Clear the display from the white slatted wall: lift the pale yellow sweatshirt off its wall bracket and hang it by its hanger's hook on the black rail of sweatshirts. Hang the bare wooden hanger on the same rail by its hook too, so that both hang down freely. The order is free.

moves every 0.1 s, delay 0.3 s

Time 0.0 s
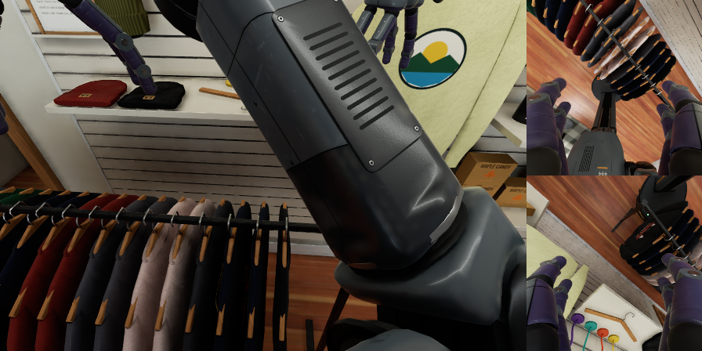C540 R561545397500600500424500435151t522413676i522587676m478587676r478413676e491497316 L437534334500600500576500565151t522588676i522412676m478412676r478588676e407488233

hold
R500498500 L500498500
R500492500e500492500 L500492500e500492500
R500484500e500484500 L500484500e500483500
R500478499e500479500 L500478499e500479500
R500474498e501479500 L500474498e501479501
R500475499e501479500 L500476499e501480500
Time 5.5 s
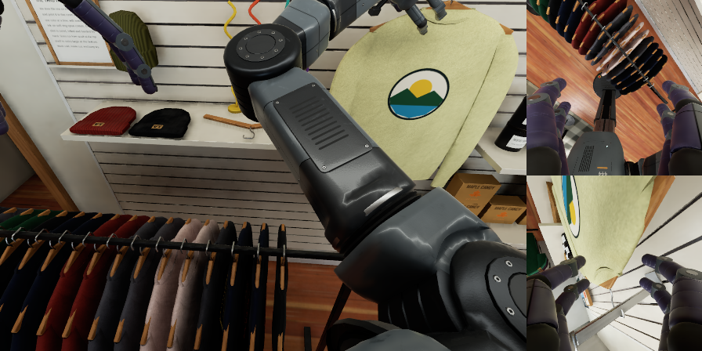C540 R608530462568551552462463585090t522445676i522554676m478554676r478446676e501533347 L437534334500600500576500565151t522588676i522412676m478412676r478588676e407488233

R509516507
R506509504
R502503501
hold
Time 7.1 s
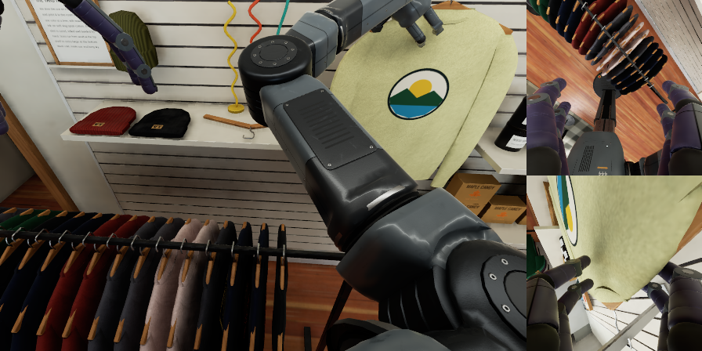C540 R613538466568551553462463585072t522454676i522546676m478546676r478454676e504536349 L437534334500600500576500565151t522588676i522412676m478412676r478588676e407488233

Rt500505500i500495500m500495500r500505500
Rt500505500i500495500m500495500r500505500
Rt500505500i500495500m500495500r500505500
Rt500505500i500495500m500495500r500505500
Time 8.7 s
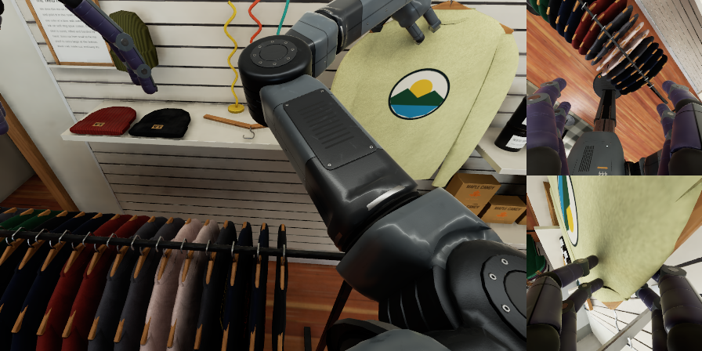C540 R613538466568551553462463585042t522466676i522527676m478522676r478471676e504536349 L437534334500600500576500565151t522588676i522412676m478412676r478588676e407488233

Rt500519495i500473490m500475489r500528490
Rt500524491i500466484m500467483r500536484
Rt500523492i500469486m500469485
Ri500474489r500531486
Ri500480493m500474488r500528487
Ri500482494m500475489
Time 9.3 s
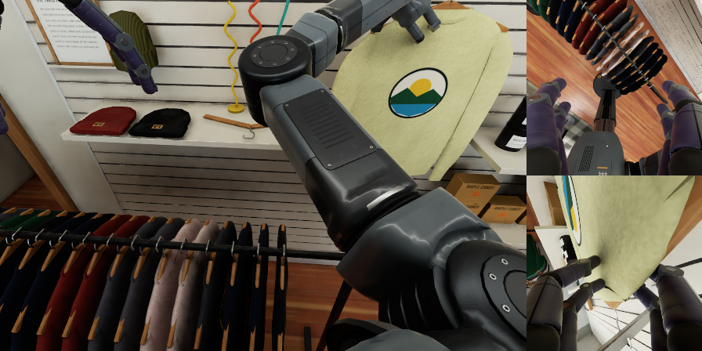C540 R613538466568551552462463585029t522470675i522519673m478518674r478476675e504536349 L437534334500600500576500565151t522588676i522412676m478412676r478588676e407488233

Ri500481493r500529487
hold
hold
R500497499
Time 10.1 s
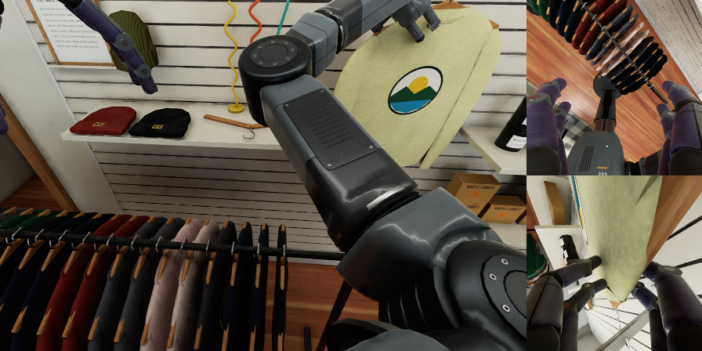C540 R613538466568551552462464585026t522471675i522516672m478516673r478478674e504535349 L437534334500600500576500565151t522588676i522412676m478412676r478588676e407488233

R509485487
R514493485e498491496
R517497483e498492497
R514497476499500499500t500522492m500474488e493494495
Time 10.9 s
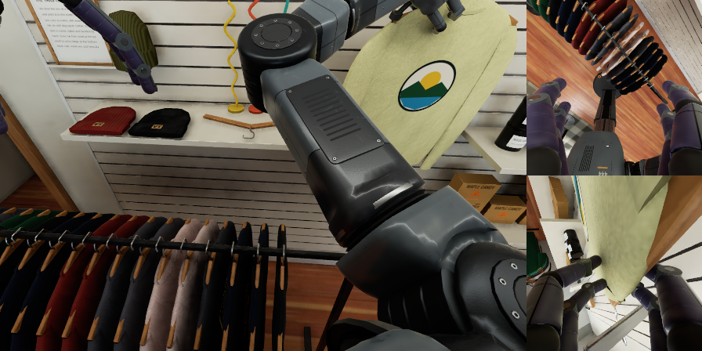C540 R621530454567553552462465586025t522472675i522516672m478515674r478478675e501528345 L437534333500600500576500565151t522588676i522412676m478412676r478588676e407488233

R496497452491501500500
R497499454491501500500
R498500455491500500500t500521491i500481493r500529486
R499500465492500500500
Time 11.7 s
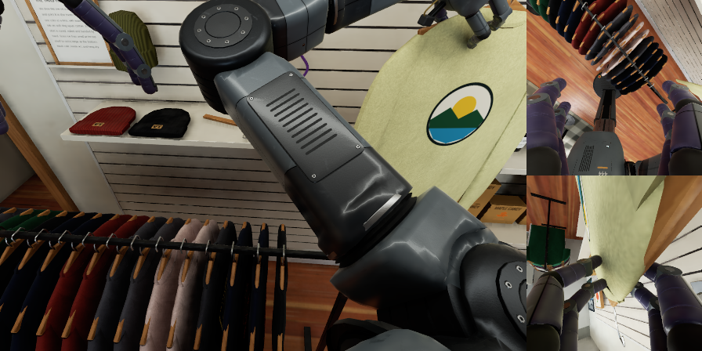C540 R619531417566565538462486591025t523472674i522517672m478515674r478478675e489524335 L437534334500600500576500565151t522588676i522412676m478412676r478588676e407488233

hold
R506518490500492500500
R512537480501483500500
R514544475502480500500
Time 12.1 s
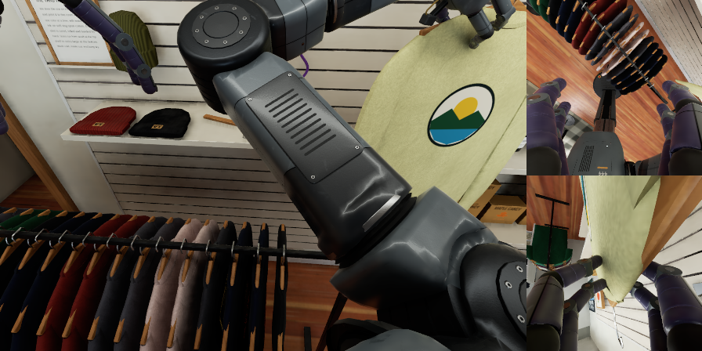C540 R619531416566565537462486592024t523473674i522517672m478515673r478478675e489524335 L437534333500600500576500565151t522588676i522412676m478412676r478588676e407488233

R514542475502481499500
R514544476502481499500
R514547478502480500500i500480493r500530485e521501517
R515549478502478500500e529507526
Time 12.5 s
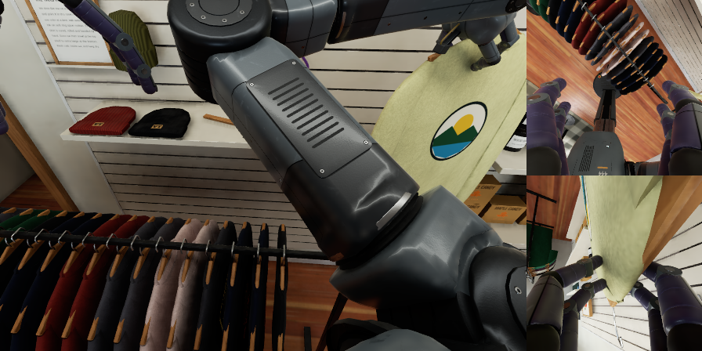C540 R623547410555565553442484580024t523474674i522517673m478515673r478478675e489514330 L437534334500600500576500565151t522588676i522412676m478412676r478588676e407488233

R516551477503477499500e544501527
R518551476503477500500
R518549475503477500500
R516547475503478500500
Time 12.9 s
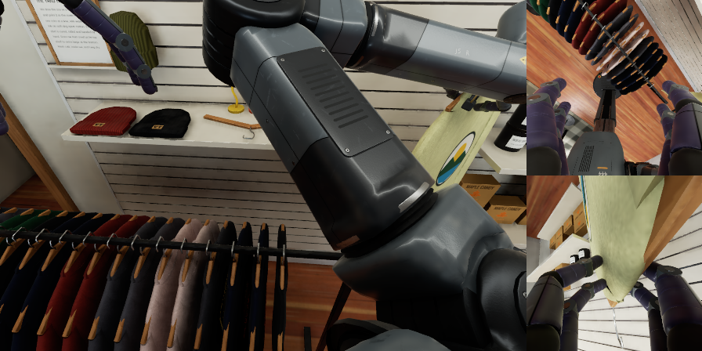C540 R628565402538563567423482561024t523474674i522517673m478515674r478478675e497514337 L437534334500600500576500565151t522588676i522412676m478412676r478588676e407488233

R515545476503479500500e572502515
R514544479503480500500e574508510
R514545479502480500500e570519508
R514547477502480500500
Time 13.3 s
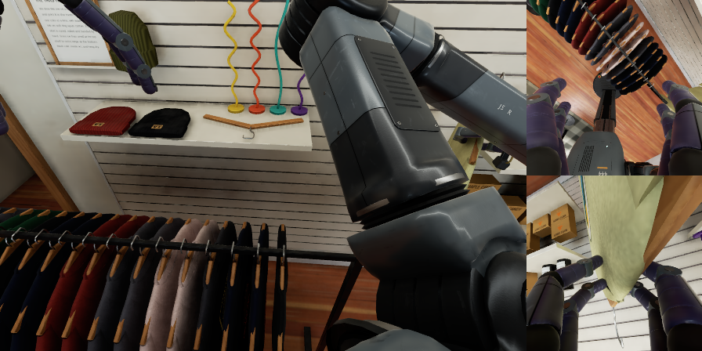C540 R635588392512560579407479530024t523474674i522517673m478515674r478478674e523514347 L437534333500600500576500565151t522588676i522412676m478412676r478588676e407488233

R513548474503480500500
R510549468503482500500
R507548463502484500500
R501545458502488501500
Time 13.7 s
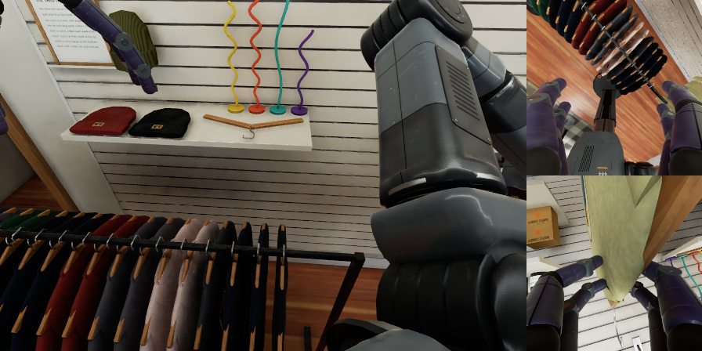C540 R641609383487558580402478499024t523474674i522517673m478515674r478478674e555521351 L437534334500600500576500565151t522588676i522412676m478412676r478588676e407488233

R495541454502492500500
R489536451i501481493
R485532449501500500500
R482529447501502500500
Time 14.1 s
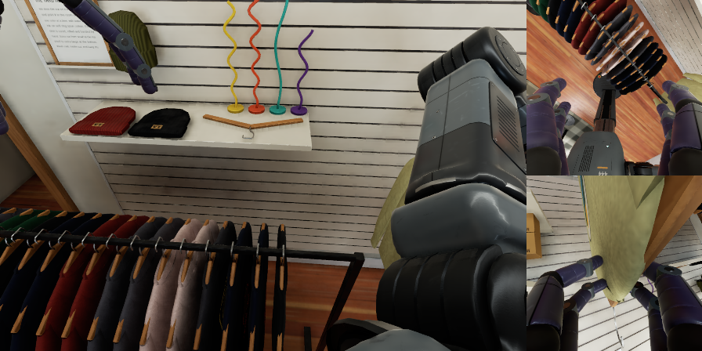C540 R642634365465555576406478474024t523474674i522517673m478515674r478478674e582538346 L437534333500600500576500565151t522588676i522412676m478412676r478588676e406488233

R481527446501504500500
R481527445500505500500
R481527445500504500500
R480527446501504501500
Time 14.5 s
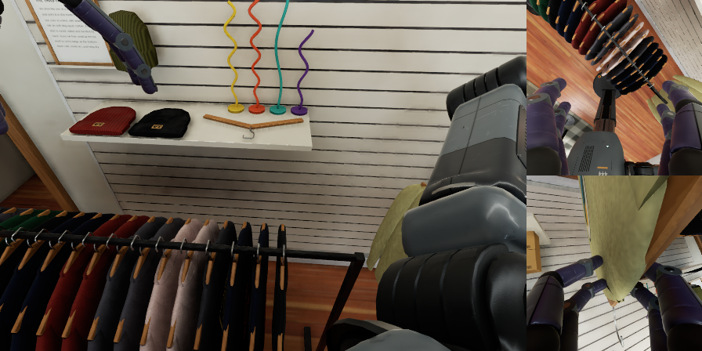C540 R636648342466555577406479474024t523474674i522517673m478515674r478478674e592544341 L437534334500600500576500565151t522588676i522412676m478412676r478588676e407488233

R480526446501504501500
R480525446500503500500
R480523445
R480521444501499500500
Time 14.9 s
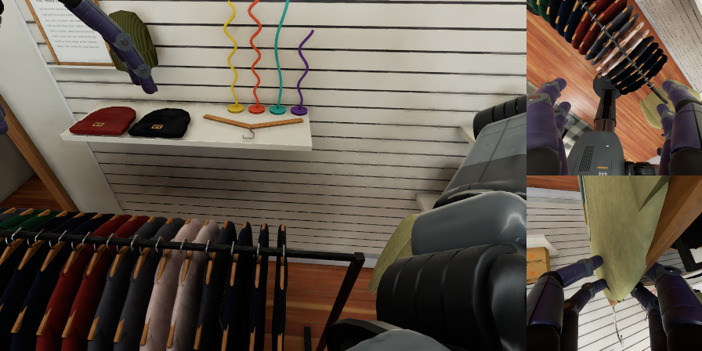C540 R629659321471554579404478480024t523474674i522517673m478515674r478478674e600551335 L437534334500600500576500565151t522588676i522412676m478412676r478588676e407488233

R481518444501496500500
R481515444500493500500
R481512443500490500500e519518460
R481509443500488500500e516516461
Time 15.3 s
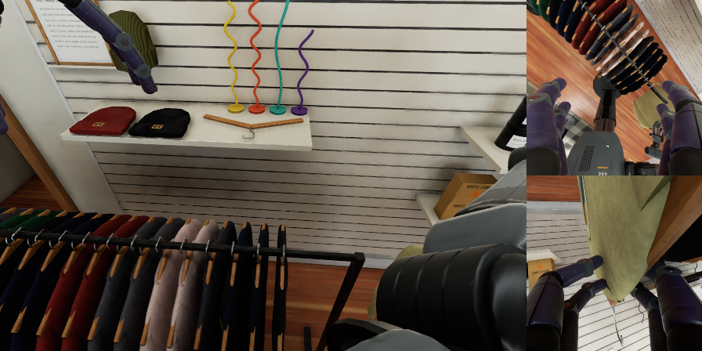C540 R619671294472554579404478481024t523474673i522518673m478515674r478478674e614564317 L437534334500600500576500565151t522588676i522412676m478412676r478588676e407488233

R483506443500486500500
R481506444500484500500t499519492i501481494m501474487r501530485
R480506445500483500500
R472507453500485501500
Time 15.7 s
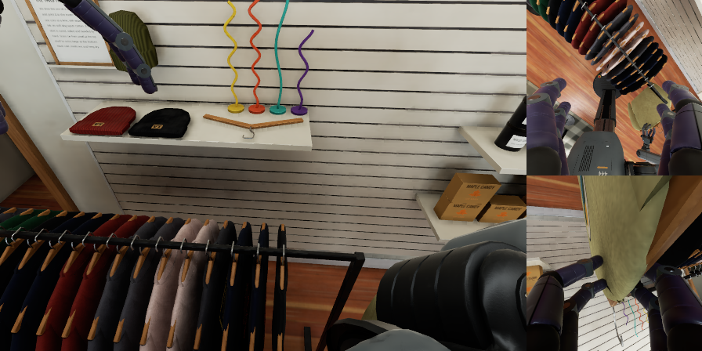C540 R610677269461555574408478467024t523474673i522518673m478515674r478478674e621572301 L437534334500600500576500565151t522588676i522412676m478412676r478588676e407488233

R463509466500488501500
R455510490
R450510512501500500500i501480493m501474487r501530486
R448509523501503500500
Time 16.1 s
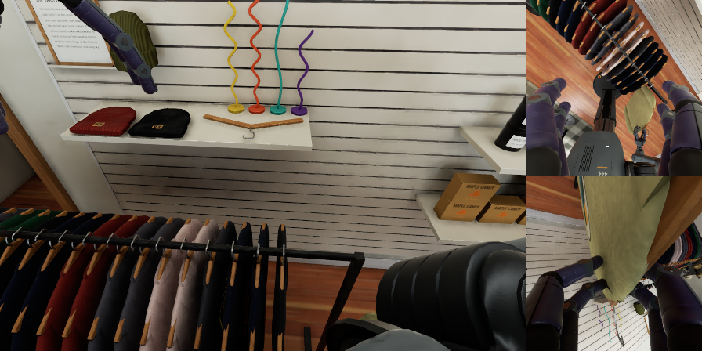C540 R601680249446555564417478449024t522474673i522518674m478516674r478478674e623577291 L437534334500600500576500565151t522588676i522412676m478412676r478588676e407488234

R449509526501503500500
R454509529501503501500
R458508533500504501500
R465507539500505501500t500518493i501480493m501473486r501529486e493502519
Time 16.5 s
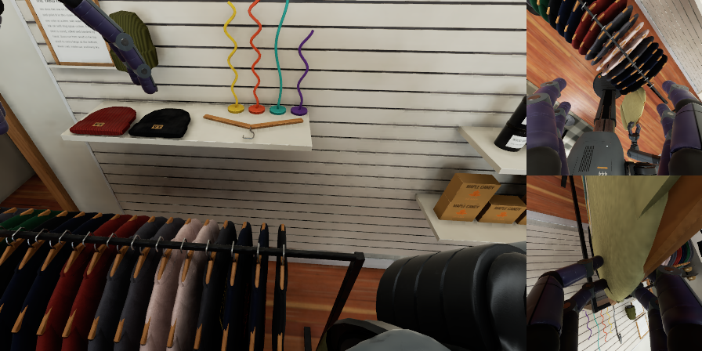C540 R577685252446555563418479448023t522475673i522518674m478516674r478479674e622579293 L437534334500600500576500565151t522588676i522412676m478412676r478588676e407488233

R470506544501505500500e492501521
R472506547501505500500
R474505547501506500500
R476505546502506501500
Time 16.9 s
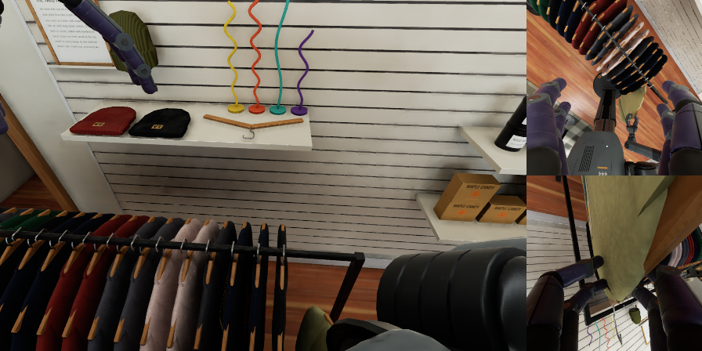C540 R561689265449555566415478453023t522475673i522518674m478515674r478479674e619580299 L437534334500600500576500565151t522588676i522412676m478412676r478588676e407488234

R479505544503505501500
R483505542505504501500
R486505542506504501500
R488505542507503500500
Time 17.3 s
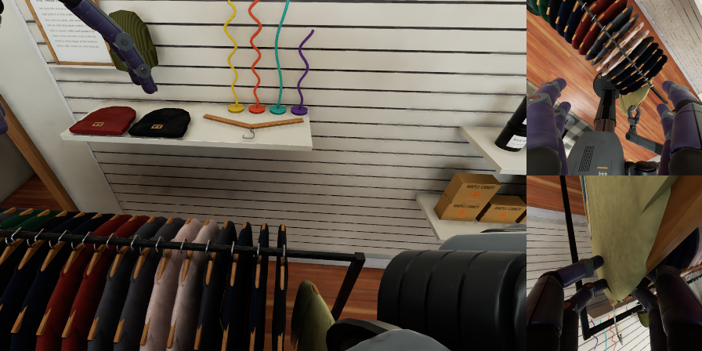C540 R549692289455554571411478461023t522475673i522518674m478516674r478479674e616579308 L437534334500600500576500565151t522588676i522412676m478412676r478588676e407488233

R489505541507503500500
R489505540507503501500i501479492m501473486r501529486
R490504538507503501500
R494502523505502500500
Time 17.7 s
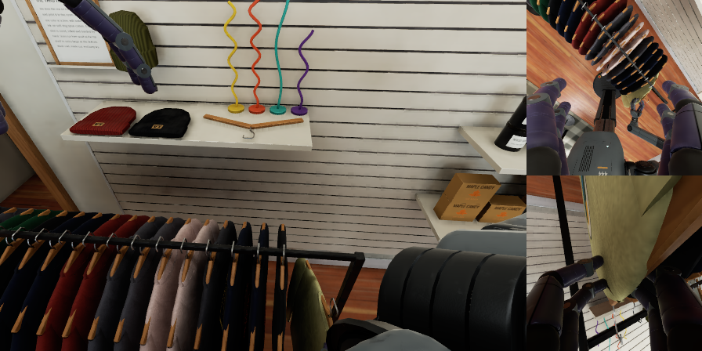C540 R543695306459549577409480464023t522475673i522518674m478516674r478479674e614580311 L437534334500600500576500565151t522588676i522412676m478412676r478588676e407488233

hold
hold
hold
R500498499502500501500
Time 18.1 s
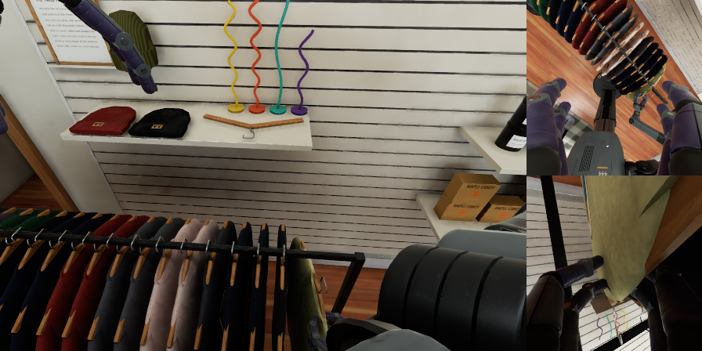C540 R540697321462543582408482466023t522475673i522518674m478515674r478479674e613582312 L437534333500600500576500565151t522588676i522412676m478412676r478588676e407488233

hold
R498499507503501501500
R495500519503503500500
R492500528503504500500
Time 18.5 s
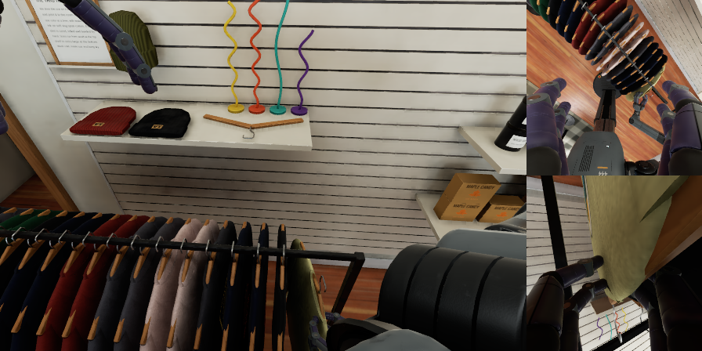C540 R540697321462542582408482466023t522475673i522518674m478515674r478479674e613582312 L437534334500600500576500565151t522588676i522412676m478412676r478588676e407488233

R491499531503504500500
R492499531503504501500
R492500530503504501500
R492497528503504500500i501480493m501473486r501529486
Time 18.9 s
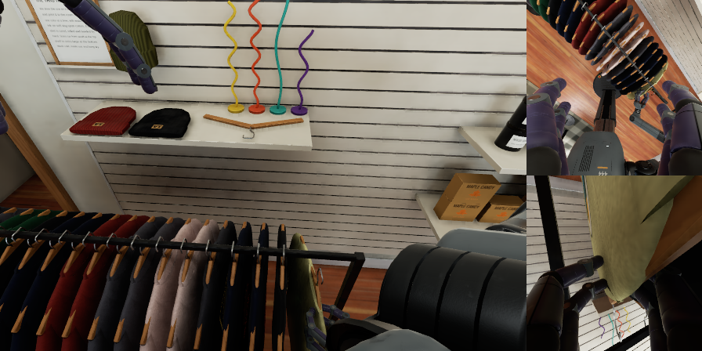C540 R538697328464541584407482469023t522475673i522518674m478515674r478479674e612583313 L437534334500600500576500565151t522588676i522412676m478412676r478588676e407488233

R494491524502504500500i501480493m501473486r501529486
R495483516502503500500i501480493m501473486r501529486
R498477506i501480493m501473486r501529486
R500475500i501479492m501473486r501529486
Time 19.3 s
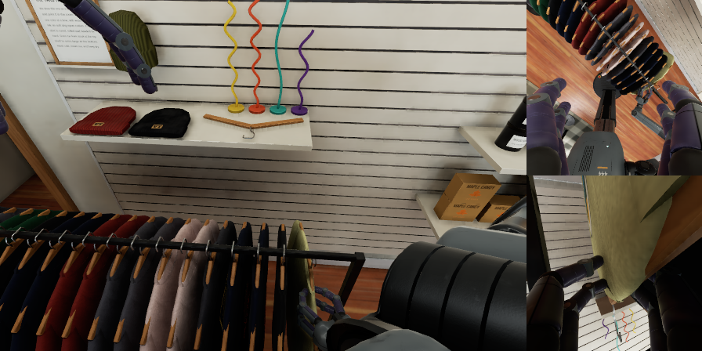C540 R534697342470539587405483474023t522475673i522518674m478515674r478479674e610584315 L437534333500600500576500565151t522588676i522412676m478412676r478588676e407488233

R500474498i501479492m501473486r501529486
R500474499i501479492m501473485r501529485
R499474499i501480492m501473485r501529485
R499479499i501480493m501473486r501529486
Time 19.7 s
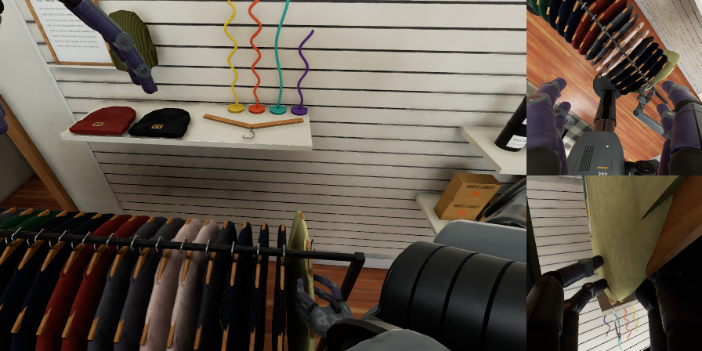C540 R534687346472539588404483477023t522475673i522518674m478515674r478479674e609574322 L437534334500600500576500565151t522588676i522412676m478412676r478588676e407488233

Ri501480493m501473486r501529486
Ri501480493m501473486r501529486
Rt499517494i501479493m501473486r501529486
Ri501479492m501473485r501529485
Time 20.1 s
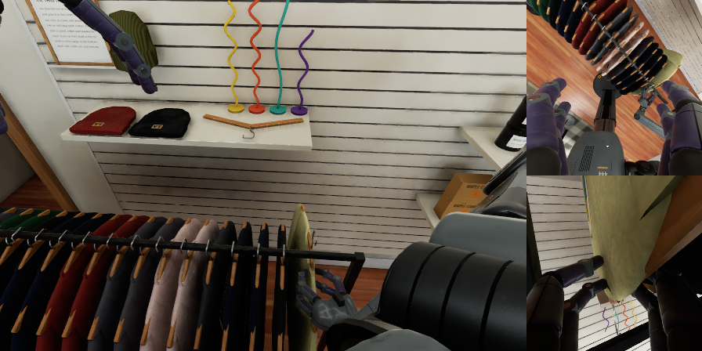C540 R533678346472539588404483477023t522475673i522518674m478516674r478479674e608567326 L437534334500600500576500565151t522588676i522412676m478412676r478588676e407488233

R500496496504500499500i501479492m501473485r501529485
R500493489506501498500i501480492m501473485r501529486
R500493483505501498500i501480492m501473485r501529485
R501496482502501499500i501480493m501473486r501529486
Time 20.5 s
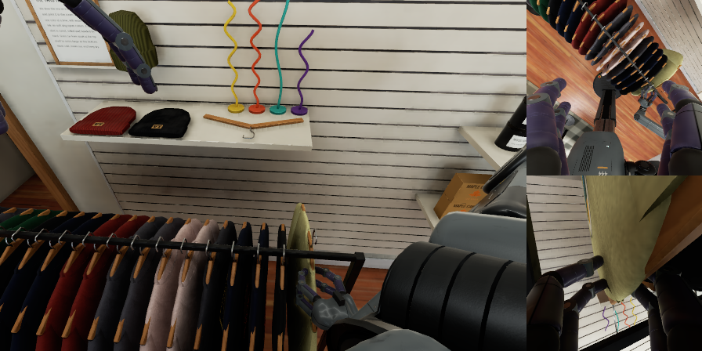C540 R533678346472538588404483477023t522475673i522517674m478515674r478479674e608568325 L437534334500600500576500565151t522588676i522412676m478412676r478588676e407488233

R503498483i501480493m501473486r501529486
R504500483500500500500i501480493m501473486r501529486
R506501485499500500500i501480493m501473486r501529486
R508503489499500500500i501480493m501473486r501529486
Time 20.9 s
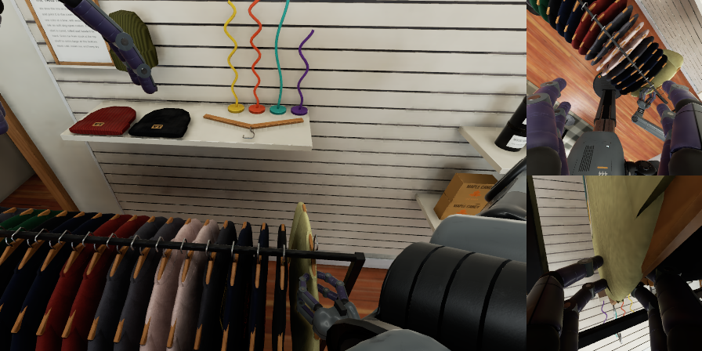C540 R534676339474537589404486478023t522475673i522517674m478515674r478479674e609571323 L437534334500600500576500565151t522588676i522412676m478412676r478588676e407488233

R511504492499500500500i501480493m501473486r501529486
R512504493498500500500i501480493m501473486r501529486
R512504493498500500500i501480493m501473486r501529486
R512505493498500500500i501480493m501473486r501529486
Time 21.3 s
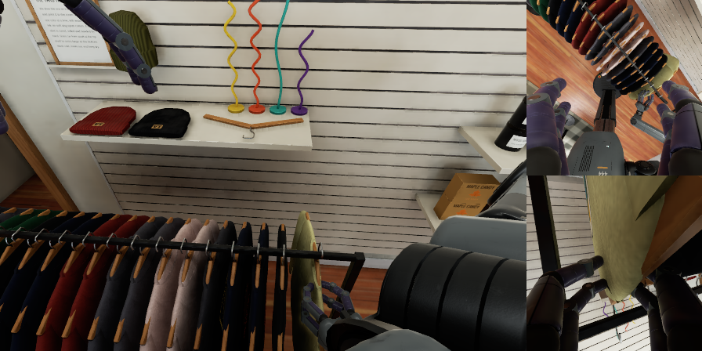C540 R536677334474540588404485478023t522475673i522517674m478515674r478479674e609571323 L437534334500600500576500565151t522588676i522412676m478412676r478588676e407488233

R510505494498500500500i501480492m501473485r501529485
R507506494497500500500i501480492m501473485r501529485
R504505495498500500500i501480493m501473486r501529486
Ri501480492m501473485r501529486
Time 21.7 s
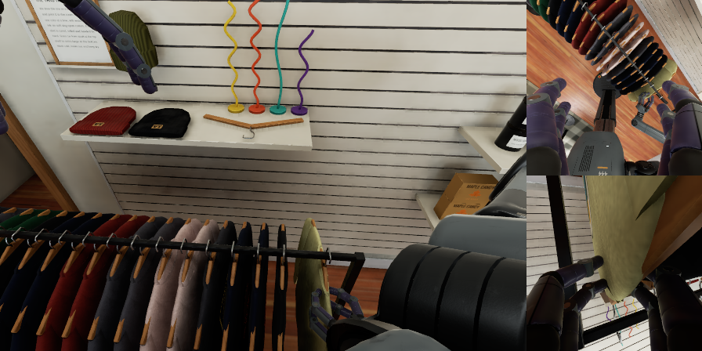C540 R542680330474545585404484479023t522475673i522517674m478515674r478479674e609568324 L437534334500600500576500565151t522588676i522412676m478412676r478588676e407488233

R501502498500500500500i501480492m501472485r501528486
Ri501480492m501472485r501529486
Ri501480492m501472485r501528486
R500499499502500500500i501480492m501472485r501528486
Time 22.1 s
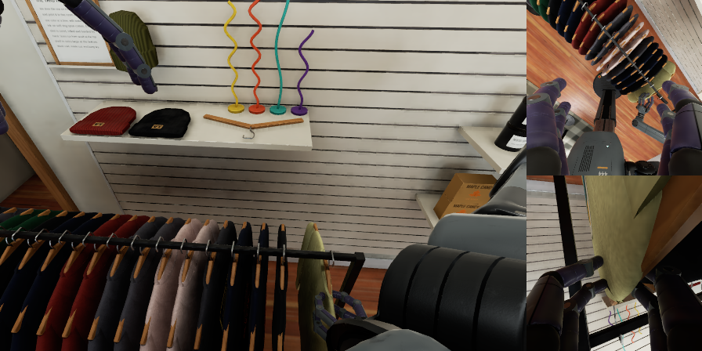C540 R543682330474547584404483479023t522475673i522517674m478516674r478479674e609567325 L437534334500600500576500565151t522588676i522412676m478412676r478588676e407488233

Ri501480492m501472485r501528486
Ri501480492m501473485r501529486
Ri501480492m501473485r501529486
R500499499502500500500i501480492m501473485r501529486
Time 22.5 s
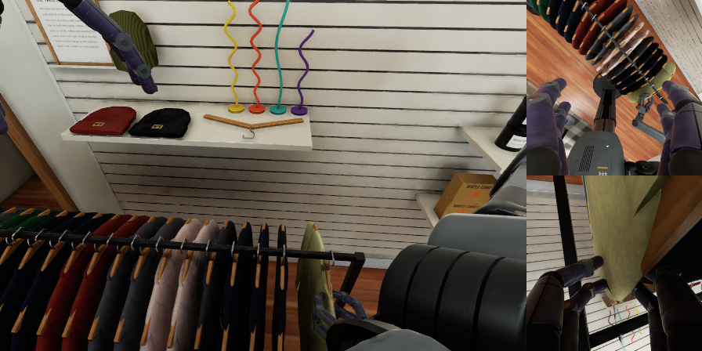C540 R543681330474547584404483479023t522475673i522517674m478515674r478479674e609567324 L437534334500600500576500565151t522588676i522412676m478412676r478588676e407488233

Ri501480493m501473486r501529486
Ri501480493m501473486r501529486
Ri501480493m501473486r501529486
R500499500500500500500t500513496i501486495m501480491r501521491
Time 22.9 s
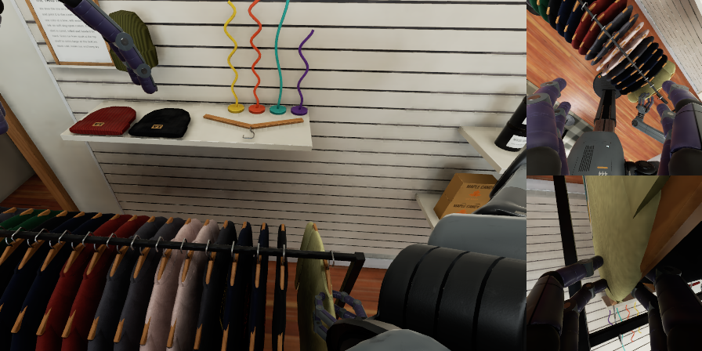C540 R543681329474547584404483479023t522475673i522517674m478515674r478479674e609568324 L437534334500600500576500565151t522588676i522412676m478412676r478588676e407488233

Rt500504499i500496499m500494498r500506498
Rt500499500i500501500m500501500r500499500
Rt500498500i500502500m500502500r500498500
R500500500t500497500i500503500m500503500r500497500
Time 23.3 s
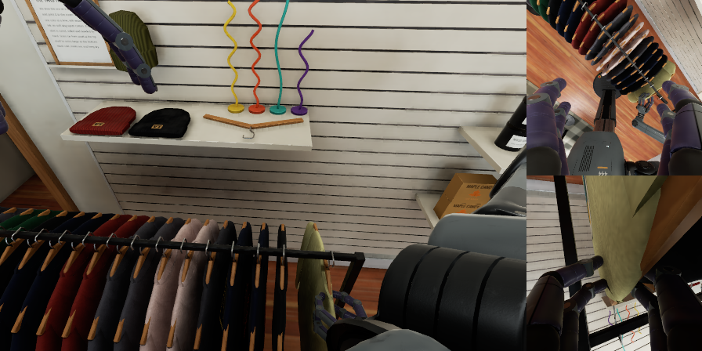C540 R543681330474547584404483479024t522474674i522518674m478516674r478479674e609567325 L437534334500600500576500565151t522588676i522412676m478412676r478588676e407488233

R500500500500500500500t500496500i500504500m500504500r500496500
Rt500484501i500521501m500522501r500483501
hold
Rt500491501m500517501
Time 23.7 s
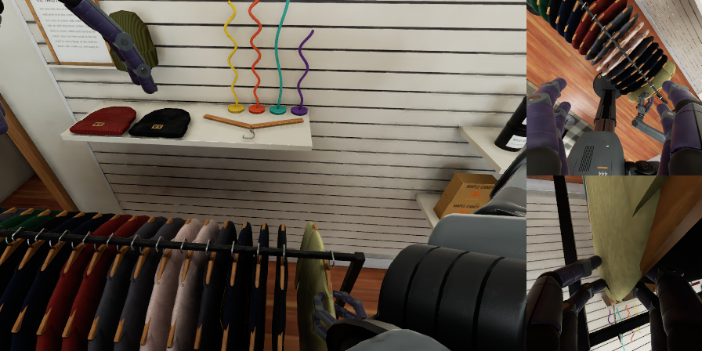C540 R543681330474547584404483479030t522471674i522521674m478519674r478476674e609567325 L437534334500600500576500565151t522588676i522412676m478412676r478588676e407488233

Rt500500501
R500498498499499501500
R501491490499493505500
R502483483499486508500
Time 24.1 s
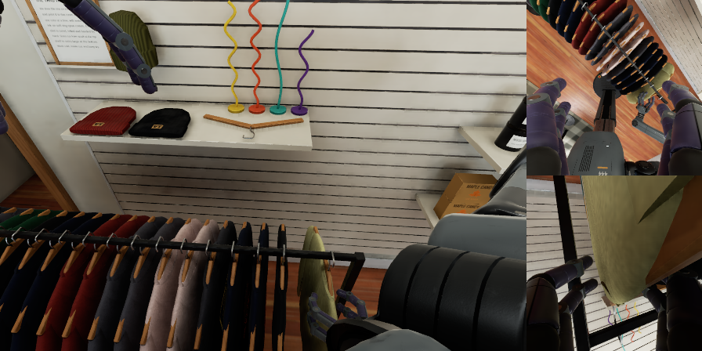C540 R543681330474547584404483479064t522457675i522540675m478540676r478460675e609567324 L437534334500600500576500565151t522588676i522412676m478412676r478588676e407488233

R503479481500484509500
R504477482501484510500
R509474481501484510500
R515470480500485510500
